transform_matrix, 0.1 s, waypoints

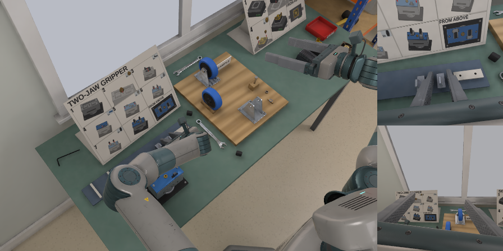R 500 -342 515, 94 17 -30, 10 -97 -24, 128. L 700 -70 33, 67 0 -74, 1 -100 0, 33. Base. Camera 173 350 1212, 37 -38 -85, -66 -75 4
right matrix: 0.334 0.099 0.938 0.500 -0.197 -0.965 0.172 -0.342 0.922 -0.242 -0.302 0.515; gripper: 0.128
left matrix: 0.744 0.006 0.668 0.700 0.006 -1.000 0.002 -0.070 0.668 0.002 -0.744 0.033; gripper: 0.033
base: 0.000 0.000 0.000

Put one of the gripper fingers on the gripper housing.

right matrix: 0.333 0.099 0.938 0.500 -0.196 -0.965 0.172 -0.342 0.922 -0.241 -0.302 0.515
left matrix: 0.744 0.001 0.669 0.700 0.001 -1.000 0.000 -0.070 0.669 0.001 -0.744 0.034; gripper: 0.000
